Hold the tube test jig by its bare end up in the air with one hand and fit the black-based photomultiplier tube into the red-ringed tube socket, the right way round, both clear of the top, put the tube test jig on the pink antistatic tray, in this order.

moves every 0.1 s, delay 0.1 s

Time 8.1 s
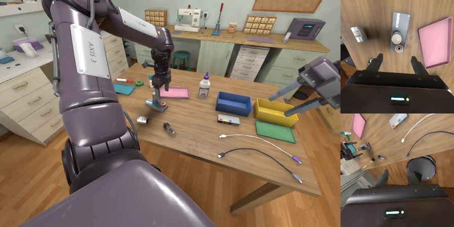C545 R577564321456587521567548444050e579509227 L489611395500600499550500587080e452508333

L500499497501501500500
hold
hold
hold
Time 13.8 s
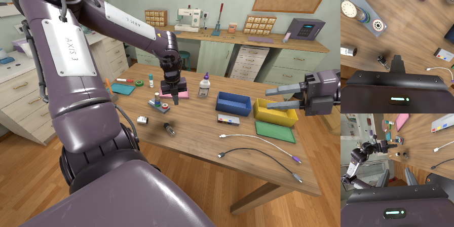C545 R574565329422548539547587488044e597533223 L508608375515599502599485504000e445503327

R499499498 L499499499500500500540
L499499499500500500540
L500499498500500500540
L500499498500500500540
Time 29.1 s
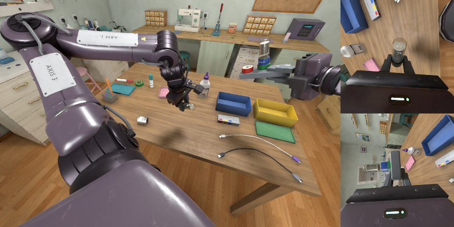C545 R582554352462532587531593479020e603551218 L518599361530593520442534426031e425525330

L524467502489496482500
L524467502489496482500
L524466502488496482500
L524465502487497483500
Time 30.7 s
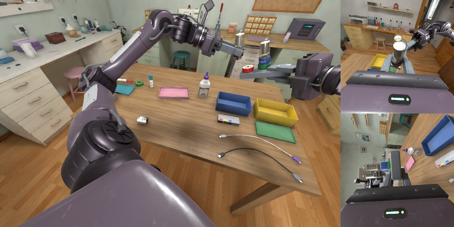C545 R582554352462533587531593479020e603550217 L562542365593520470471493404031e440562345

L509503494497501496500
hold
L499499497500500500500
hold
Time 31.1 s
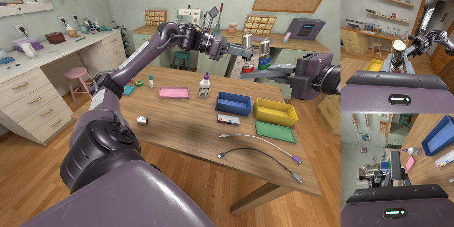C545 R582554352462532587531593479020e603550217 L567543364594511468469489406031e443567346

L500500498
L501505497
L503509496500500499500
L503508496
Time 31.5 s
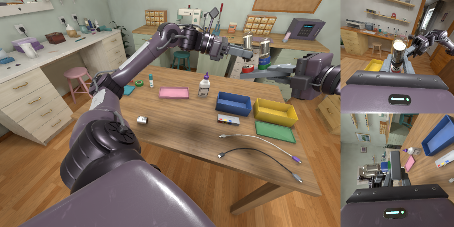C545 R582554352462532587531593479020e603551217 L568544363594512468469488406031e443567346

L502506496
L501504496
L501504496
R499497498502500501500 L501505496
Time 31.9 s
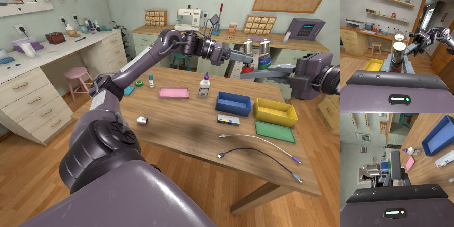C545 R582554352462533587531593479020e603550217 L569547363594511468469489406031e443569345

R498495499503499503500 L501506496
R498495499503499503500 L501505497500500501500
hold
hold
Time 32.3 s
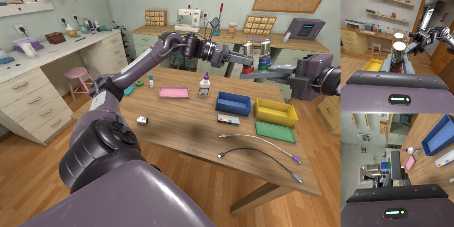C545 R583554352462532587530593479020e603551217 L570549362594510468469489406031e442569345

R496492499504499501500 L501505496
R496490500505499502500 L502507496501500501500
R496489500505499502500 L502507495503499501500
R495489500506499503500 L502507495504498501500
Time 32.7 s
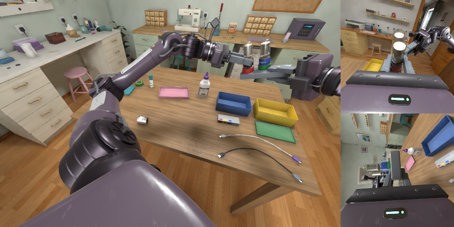C545 R583554352462532587531593480020e603551217 L570549362594510468469490406031e443569345

L502507495501500504500
L502508496497502507500
L502507497494502504500
L502508497492502500500
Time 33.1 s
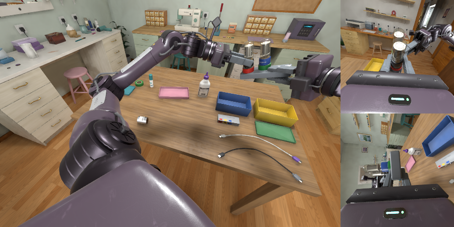C545 R583554352462531587531593480020e603552217 L570549362594514468469491406031e444568346

L501507496496500497500
R495488500 L501506495502497496500
L501506495506497499500
L502507495506498504500
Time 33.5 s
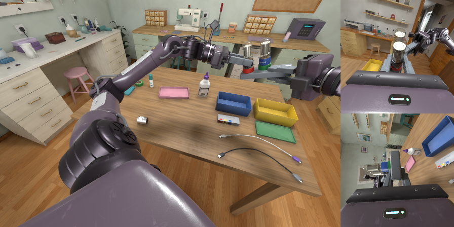C545 R583554352462531587531593480020e603551217 L570549362594507467468489406031e442571344

L503508496502500507500
L503508496498502508500
L502508497494502505500
L501507497492502501500
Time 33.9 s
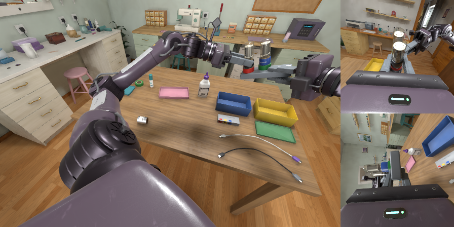C545 R583554352462531587531593480020e603552217 L570550362594513468469491406031e443568346

L500507496496500497500
L501507495502497496500
L501507495506497499500
L502507495507498503500
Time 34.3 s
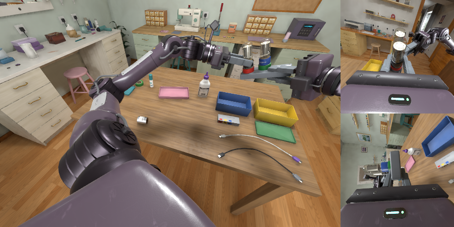C545 R583554352462531587531593480020e603551217 L570550362594507467468489406031e442570344

L503508496502500507500
L503508496497502509500
L502508497494502505500
R495488500505498503500 L501508497493501500500
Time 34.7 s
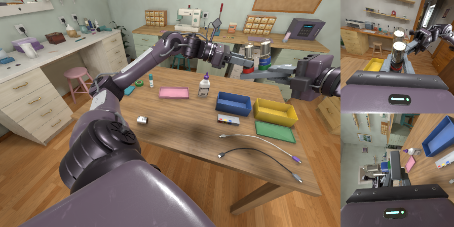C545 R583554352462531587531593480020e603552217 L570550362594514467469491406031e444568346

L500507496496500497500
L501507495502498496500
L501507495506497499500
R494489500 L502507495506498504500
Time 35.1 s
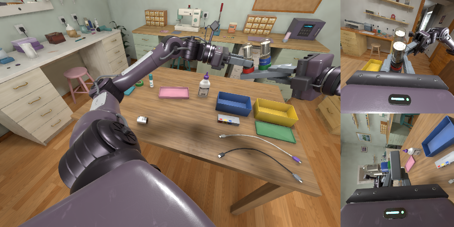C545 R583554352462532587532593480020e603551217 L570550362594507468468489406031e442571344

L502507496502500507500
L502508496497502508500
L502508497494503505500
L502507497493502501500
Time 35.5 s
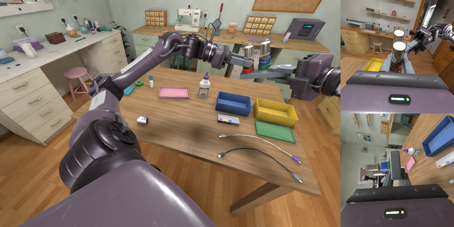C545 R583554352462531587531593480020e603552217 L570550362594513468469490405031e443568346

L501507496497500497500
L501506495502498496500
L501506494504498500500
L502507495504499503500
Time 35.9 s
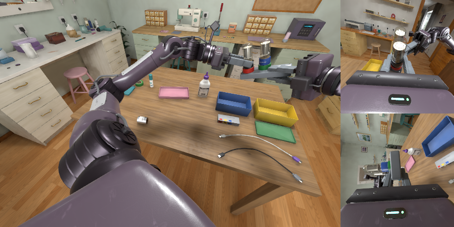C545 R583554352462531587531593480020e603551217 L570550362594508467468489406031e442570345

L502507496501500504500
R495490500504499503500 L502507496498501503500
R495491499503499502500 L500505497
R495494498502499501500 L499502497
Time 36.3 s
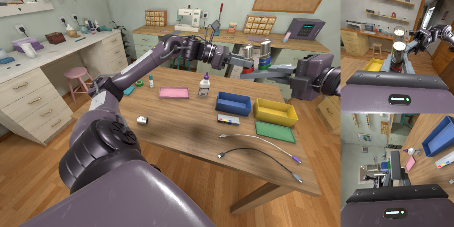C545 R583554352462531587531593480020e603551217 L571550362594510468469490405031e442569345

R497496498500500501500 L498500497499500501500
R498498498499500500500 L499499498
R499499498 L499499498
R499500498 L499499498
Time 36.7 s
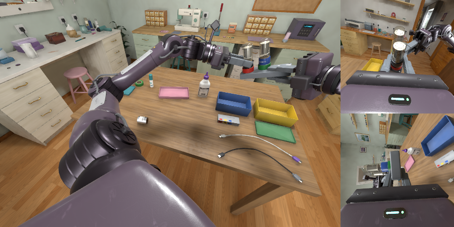C545 R583554352463533587532592478020e603550218 L570550362594510467468489406031e442569345

hold
hold
hold
R498495499503499501500 L501501498
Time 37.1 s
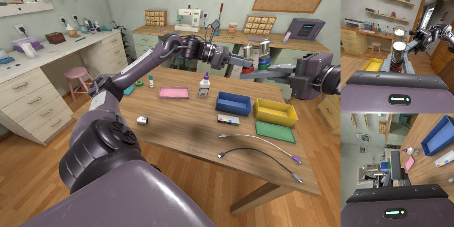C545 R582554352462533587531592478020e603551218 L570550362594511467468489406031e442569345

R497492500506499503500 L502504497501500501500
R496490500506498503500 L502505496503499500500
R496489499505498503500 L502506495504498500500
R494489499 L501507495501500504500
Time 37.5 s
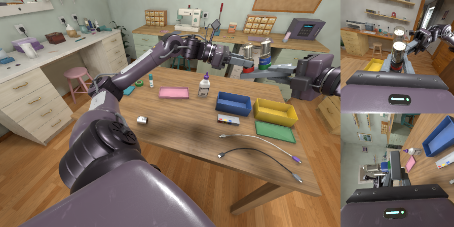C545 R583554352462531587531593481020e603552217 L570550362594511469469492405031e442569345

L502508496497502507500
L502508497494502505500
L502508497493502501500
L501507496497500497500
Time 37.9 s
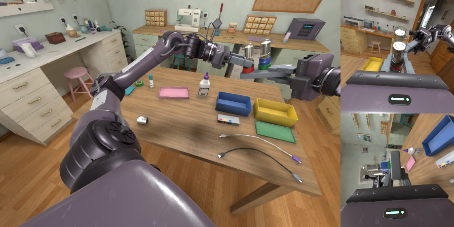C545 R583554352462531587530593480020e603552217 L571550362593512466468487406031e443569346

L501506495501498496500
L501506495503498500500
R495489500506499504500 L502506495504499503500
L502507496501500504500
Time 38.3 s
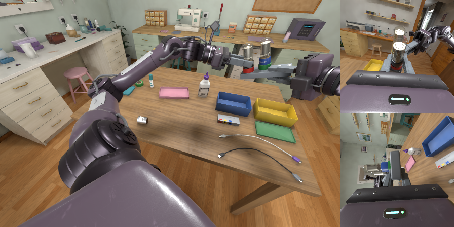C545 R583554352462531587531593481020e603552217 L570550362594509468469491405031e442570345

L502507496498501503500
R495491499503499502500 L500505497
R496494498501499501500 L499502497499500501500
R497497498500500500500 L498501497
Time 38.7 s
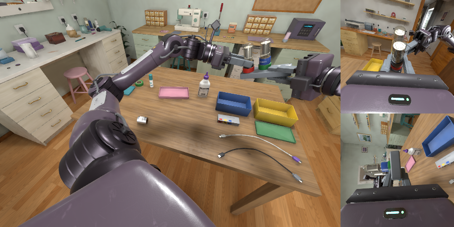C545 R583554352462531587531593480020e603552217 L570550362594510467468489406031e442569345

R498499498499500500500 L498499498
R499499498499500500500
L500499498500500500500
hold
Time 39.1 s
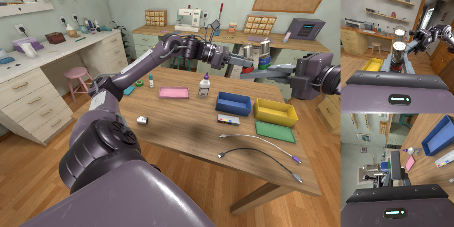C545 R582554352462533587531593479020e603551218 L570550362594511467468488406031e442569345

hold
hold
L499499498501499500520
R499499498501500500500
L500499498500500500500
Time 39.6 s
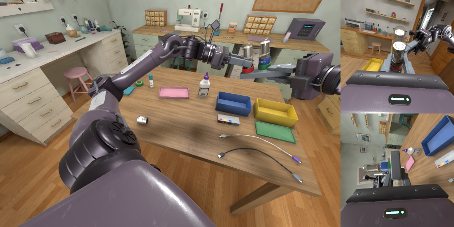C545 R582554352462533587531593479020e603551218 L570550362594510468469489406031e442569345

R499498498 L500499498
hold
hold
hold
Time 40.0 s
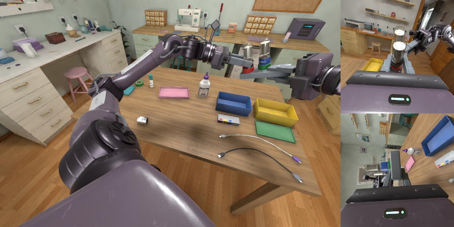C545 R582554352463533587531593479020e603551217 L570550362594510467468489406038e442569345

hold
L499500498501500501527
L498502499503502503500
L497504500505504505500
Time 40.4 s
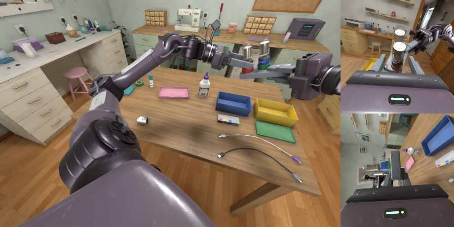C545 R582554352462533587531593479020e603551218 L570551362594512467468489406072e442569345

L498507502506506507500
L498509502508508509500
L497508501509509509500
L497508501509510509500
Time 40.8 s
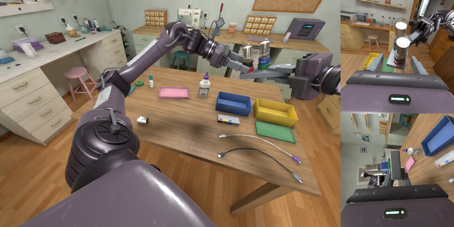C545 R582554352463533587531593479020e603551217 L569554364588526460459495409078e449565348

L500509498508510510500
L503509495508509509500e530478506
L505508493507508507500e525479505
L505505493505506505500e520483501
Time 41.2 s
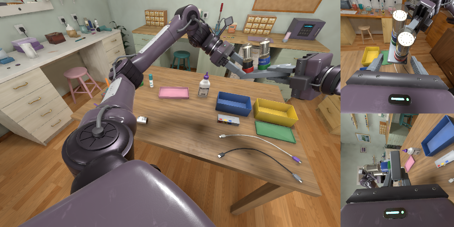C545 R582554352463533587531593479020e603551217 L570559363577542452447499415078e461557351

L503502494e511493501
L500500496501500501500
L499500498
L500499498500500500460
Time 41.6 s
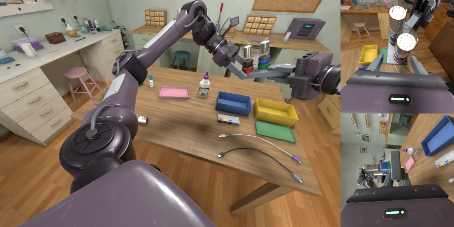C545 R582554352463533587531593479020e603551217 L571560362573547450444500417078e465553352

L500499498500500500460
L500499498500500500460
hold
L499499498500500500460
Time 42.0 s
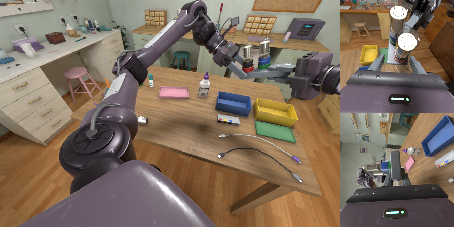C545 R582554352463533587531593479020e603551217 L571560362573547450444500417065e466553352

L499499498500500500460
L499499498500500500490
L500499498500500500490
L500499498500500500490
hold
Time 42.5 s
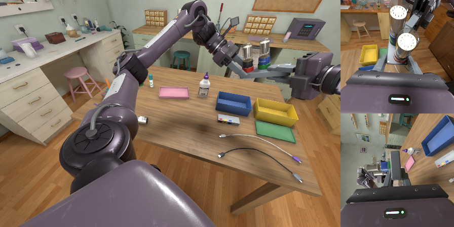C545 R582554352463533587531593479020e603551218 L571560362573547450443500418057e466552352

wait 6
L499499497
hold
hold
L500499497
hold
R500499498500500500520
hold
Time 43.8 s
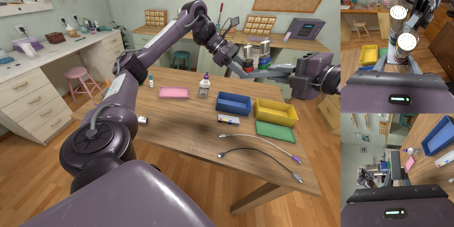C545 R582554352463533587531593479020e603551217 L571560362573547450444500417057e466553352

R499499499
hold
hold
hold
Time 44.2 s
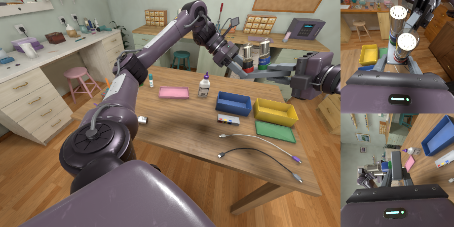C545 R582554352462533587531593479035e603551218 L571560362573547450443499418057e466553352

R500499496500500500520 L498498500
R504496488 L493502510500499500500e501494500
R508492479 L486508520500498501500e497488499
R512488469 L474512526501496503500e486486499
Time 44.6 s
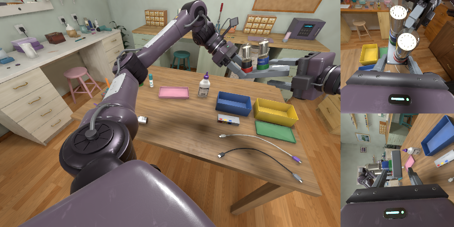C545 R583553350462533587531593478060e604551216 L570561364573547450444499417057e465552352

R515485463e510497471 L463515527502494504500e478489497
R514486465e508495474 L456516525501493505500e472492496
R510488472e505497480 L455518523501492505500e472494494
R506494484 L455519524501492505500e477495493
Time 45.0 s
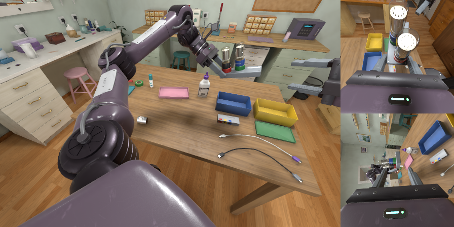C545 R589548336463533587531593479060e608550204 L555568377573553457451498413057e455547350

L456519525501492506500e482494494
R500500499 L458519527501492505500e487495495
L460520527501492505500e490495496
L461522528502492505500e496494497
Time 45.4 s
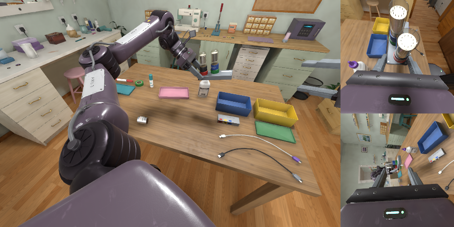C545 R591547332462533587531593479060e609550200 L536578389573560467462495407057e445545347

L463522530502492505500e500495500
L465524531502491505500e506496501
L467526533502491505500e511496503
L469527534502492504500
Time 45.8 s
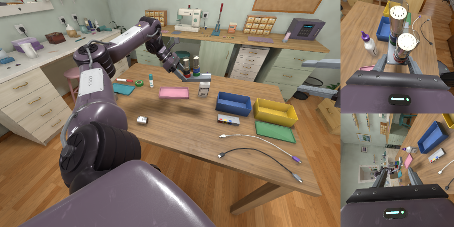C545 R591547332462533587531593479060e609550200 L519589403572566478475495403057e443544346

L471527535502492504500
R500499498 L473528535502491504500
L474529535502491504500
L475531535502491504500
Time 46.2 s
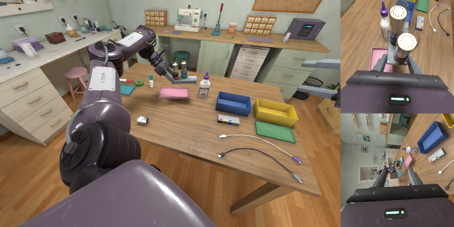C545 R591547332462533587531593478060e609550200 L506602420569571489488496401057e452543349

L478532531502490504500
L485531519502489503500
L493527507502490503500
L498514500502494502500
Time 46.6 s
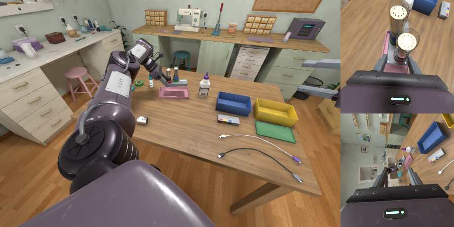C545 R591547332462533587531593478060e609550200 L496616433565576501503498400057e459551351

hold
hold
L501498497500500499500
hold
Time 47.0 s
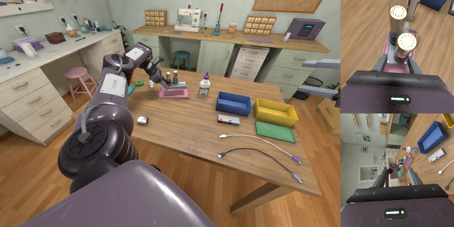C545 R591546332462533587531593479060e609550200 L496621434563577505509500400057e456552351

L500498497
L500505497
L501518497
L501524497500500498500
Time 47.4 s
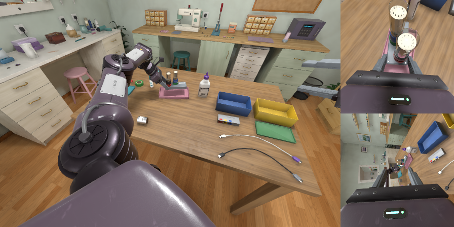C545 R591547332462533587531593478060e609550200 L496622434564577505509500400057e455553351

L500520497
L499513497
L500507497
L500503497
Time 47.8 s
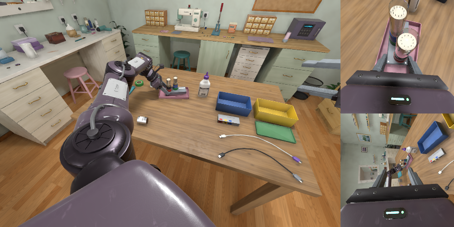C545 R591547332462533587531592478060e609550200 L497632434565576505509499400057e455558350

hold
hold
hold
hold
L500500498500500500513
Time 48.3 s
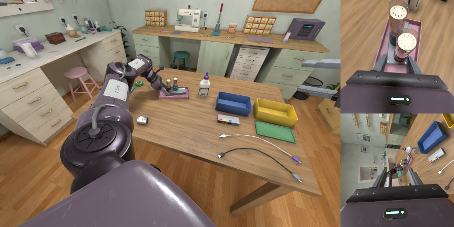C545 R591547332462533587531593479060e609550201 L497633434565576505509500400057e455559351

hold
hold
hold
hold
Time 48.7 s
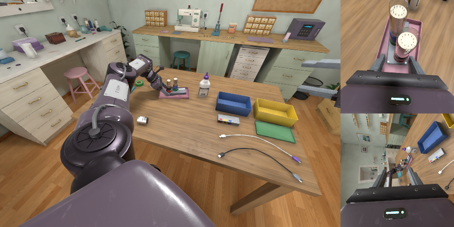C545 R591547332462533587531593478060e609550201 L497633434565576505509500400070e456559351

hold
L498493497
L494485497
L490476495
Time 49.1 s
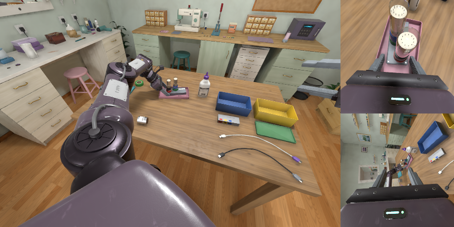C545 R591547332462533587531593479060e609550200 L496632434565576505509500400070e455559350

L486469492
L485465487
L486464480
L486465474
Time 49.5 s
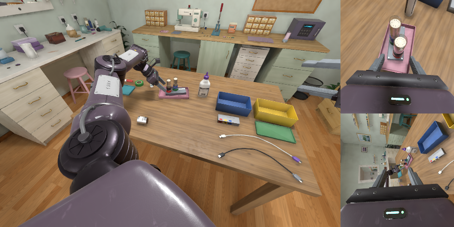C545 R591547332462533587531593479060e609550200 L491620432565576506509500400070e448552349

L486464472
L488468475
L491473480
L494482486
